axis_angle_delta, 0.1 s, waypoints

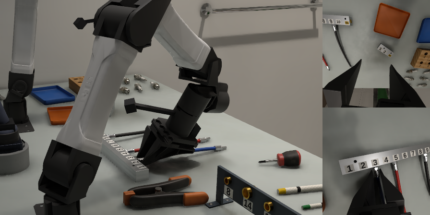R 278 -101 818, -37 27 -89, -9 94 32, 19. L 311 242 955, 0 2 -100, 4 100 2, 75. Camera -97 -1124 1278, 36 88 -30, 93 -37 2

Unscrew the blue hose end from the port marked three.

right position: 0.1 0.5 0.3; rotation: -0.98 -0.18 -0.04 28.4
left position: 0.0 0.0 0.0
